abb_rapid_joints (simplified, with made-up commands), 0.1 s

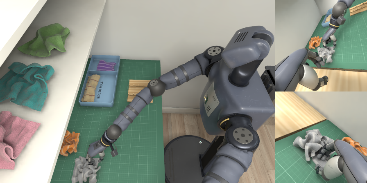R joints 69 -16 -93 33 52 -36 51, 660 190 795, 2 20 -98, 95 31 9, 17, tips 16 33 123, 24 64 124, 6 65 124, -10 40 63, -21 39 57. L joints 78 56 -83 52 132 -72 -70, 605 400 927, -5 -19 -98, -53 84 -14, 29, tips 15 -25 124, 23 -69 125, 7 -70 125, -10 -40 66, -22 -39 59. Torso joints 677. Base. Camera 427 546 1840, 3 -63 -78, -100 -5 0
T_ROB_R: MoveAbsJ [68.7,-15.9,-93.2,32.9,51.5,-35.9,51.5], v10, fine, tool0;
T_ROB_R: g_MoveTo 16.6;
T_ROB_R: Set_thumb [15.7,32.7,122.5];
T_ROB_R: Set_index [23.6,63.7,124.2];
T_ROB_R: Set_middle [6.1,65.1,123.9];
T_ROB_R: Set_ring [-9.7,40.0,63.1];
T_ROB_R: Set_little [-20.9,39.0,57.3];
T_ROB_L: MoveAbsJ [77.9,56.3,-82.7,52.2,131.7,-72.1,-69.7], v10, fine, tool0;
T_ROB_L: g_MoveTo 29.5;
T_ROB_L: Set_thumb [14.8,-25.0,123.9];
T_ROB_L: Set_index [23.4,-69.4,125.4];
T_ROB_L: Set_middle [6.7,-69.5,125.2];
T_ROB_L: Set_ring [-9.8,-40.2,66.2];
T_ROB_L: Set_little [-21.7,-39.5,59.0];
Set_torso [676.6];
Set_base [0.0,0.0,0.0];

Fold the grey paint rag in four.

T_ROB_R: MoveAbsJ [68.6,-17.6,-92.4,29.5,53.7,-35.9,48.2], v150, fine, tool0;
T_ROB_R: g_MoveTo 13.5;
T_ROB_R: Set_thumb [15.7,33.8,122.5];
T_ROB_R: Set_index [23.6,62.7,124.2];
T_ROB_R: Set_middle [6.1,64.1,123.9];
T_ROB_R: Set_ring [-9.7,40.0,60.7];
T_ROB_R: Set_little [-20.0,38.8,55.0];
T_ROB_L: MoveAbsJ [77.9,56.2,-82.7,51.9,131.8,-72.2,-69.8], v20, fine, tool0;
T_ROB_L: g_MoveTo 29.7;
T_ROB_L: Set_thumb [14.9,-24.8,123.9];
T_ROB_L: Set_ring [-9.8,-40.1,66.5];
T_ROB_L: Set_little [-21.3,-39.6,58.7];
Set_base [-0.1,0.0,0.0];
